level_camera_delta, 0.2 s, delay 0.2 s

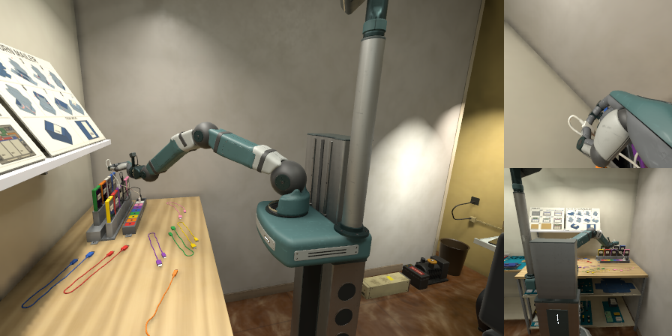R -662 249 1123, -98 5 -17, -17 0 98, 0, tips 18 37 105, 19 58 109, 7 45 63. Base. Camera 501, 1 20 98, 100 -3 0

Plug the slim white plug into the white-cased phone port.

R485532501499500501500t501508496i501491495m500500500 B500500500
